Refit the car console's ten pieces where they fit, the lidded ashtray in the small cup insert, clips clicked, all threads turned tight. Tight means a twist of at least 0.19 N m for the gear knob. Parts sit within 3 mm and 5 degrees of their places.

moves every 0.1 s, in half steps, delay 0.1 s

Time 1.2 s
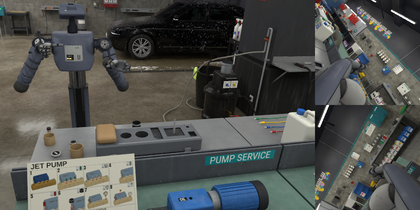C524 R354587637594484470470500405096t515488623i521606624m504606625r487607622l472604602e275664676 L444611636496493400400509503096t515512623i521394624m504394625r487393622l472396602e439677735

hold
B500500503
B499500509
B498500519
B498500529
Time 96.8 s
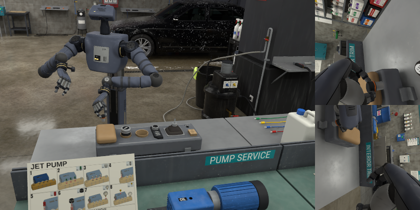C524 R360650621465581452581500442034t515513624i515581625m507543574r490540566l478539560e306646705 L425685621542581458570501572010t515471624i516437625m506455563r490457556l478458551e501641669

L615476492502446499500
L617474493502446499500
L619478493502446499500
L619478493500448498500
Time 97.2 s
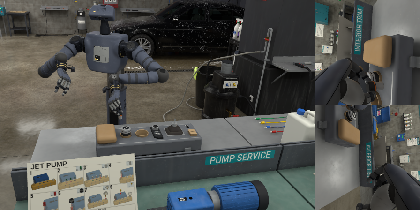C524 R360650621465581452581500442034t515513624i515581625m507543574r490540566l478539560e306646705 L452679620555581478537500593010t515471624i516437625m506455563r490457556l478458551e511635674

L619480495500448498500
L619480495500448500500
L621482495500448500500e532462527
L620484497500450498500t505475491
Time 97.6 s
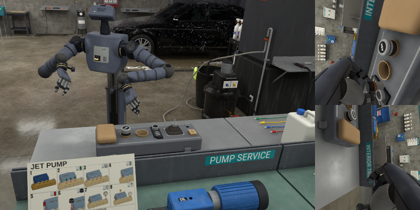C524 R360650621465581452581500442034t515513624i515581625m507543574r490540566l478539560e306646705 L478674619559581501498500600010t515471624i516437625m506455563r490457556l478458551e519629680

L620486497500452498500
L622488498500452500500
L624492500500454500500
L623496502500456500500
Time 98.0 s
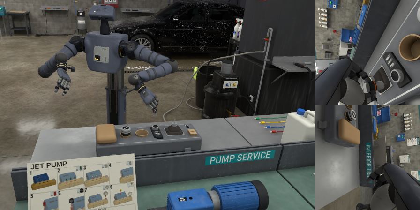C524 R360650621465581452581500442034t515513624i515581625m507543574r490540566l478539560e306646705 L505672619554581523461500592010t517471624i516437625m506455563r490457556l478458551e526621687

L623502504500458498500
L624510509500460498500
L621520512500460500500
L616530513500462500500
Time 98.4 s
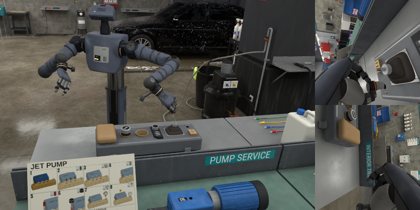C524 R360650621465581452581500442034t515513624i515581625m507543574r490540566l478539560e306646705 L532673621544581539434499575010t517471624i516437625m506455563r490457556l478458551e529617691

L604550520500466500500
L589566524500470498500
L558572525500476498500
L528564521499482498500
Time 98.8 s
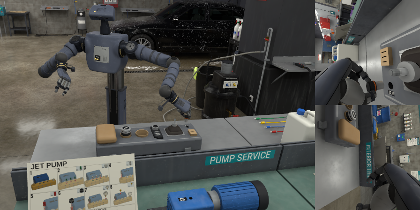C524 R360650621465581452581500442034t515513624i515581625m507543574r490540566l478539560e306646705 L553685626533580550417499556010t517471624i516437625m506455563r490457556l478458551e529619692

L507538512
L501512504500498500500
hold
hold
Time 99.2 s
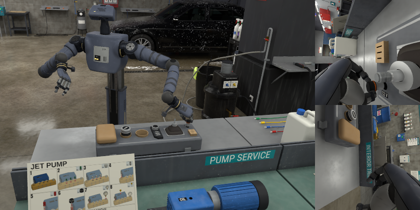C524 R360650621465581452581500441034t515513624i515581625m507543574r490540566l478539560e306646705 L555692628530580552414499551010t517471624i516437625m506455563r490457556l478458551e528622691

hold
hold
L500500502
L497502503502500499500
L497504503
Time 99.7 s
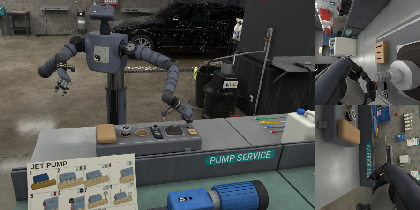C524 R360650621465581452581500442034t515513624i515581625m507543574r490540566l478539560e306646705 L555692628530580552414499551010t517471624i516437625m506455563r490457556l478458551e528622691

L498506501502500499500
L500508502
L500510500
L500512500
